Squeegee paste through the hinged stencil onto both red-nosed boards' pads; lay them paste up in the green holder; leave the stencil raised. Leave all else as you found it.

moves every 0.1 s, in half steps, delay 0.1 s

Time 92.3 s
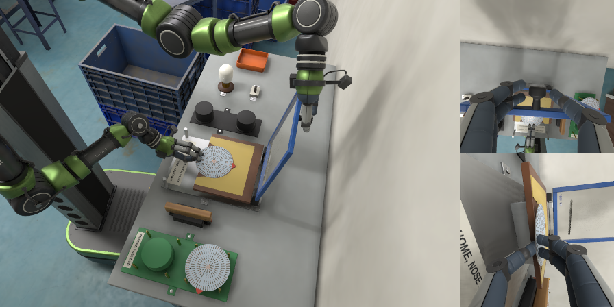C557 R477718389595521476521402495000t500494644i512507646m488507646e367685340 L551640370521598495475500403037t500528645i512474646m488474647e470618422

R469432492491502470500 L449422513495500483500
R457430468491504472500 L427432521493500472500
R449446436494508479500 L413458539490500466500
R446468407496510487500t500526483i500477487 L409492564490500464500
R446488386497512493500 L412520589492500466500
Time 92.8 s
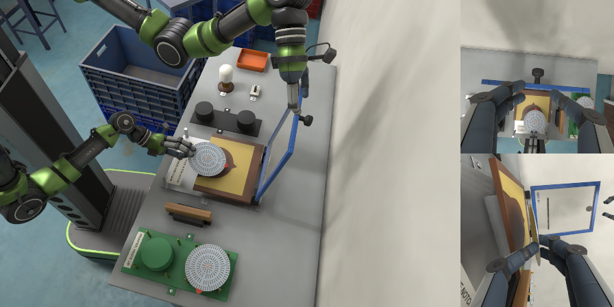C557 R471706385596503474504400500000t500495643i512507646m488507646e363683333 L541627373534594491475500403037t500528645i512474646m488474647e465630423

R446500376499514496500 L417538607493500470500
R446504374500514498500 L420544613493500474500
R444506376500516498500 L422546616493500474500
R442506375500516500500 L422546616493500474500
R441508377498518500500 L422546614495500475500
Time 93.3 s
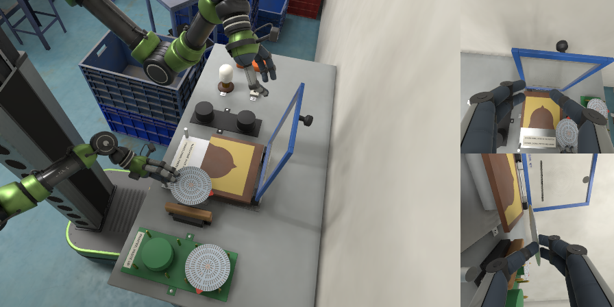C557 R460705359594501465501400500000t500495644i512507646m488507646e346676319 L524633393555582485474499403037t500528645i512474646m488474647e451657436

R440508377498518500500 L425544610495500475500
R439508379500520500500 L430542605494500477500
R436508382500522500500 L438536590494498479500
R437510391500524498500t500526484m500476487 L453526569497498485500
R444508408500522498500 L470516543498500489500
